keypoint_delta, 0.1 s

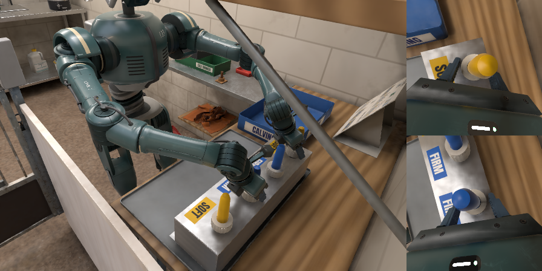R 164 544 505, 40 84 36, 67 0 -74, 63. L 346 550 707, 51 84 19, 34 0 -94, 63. Base. Camera 690, 3 58 81, 100 -5 0

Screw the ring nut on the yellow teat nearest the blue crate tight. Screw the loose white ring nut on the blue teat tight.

R504501496495501494487500525 L502500494497501529493501497 B500500500
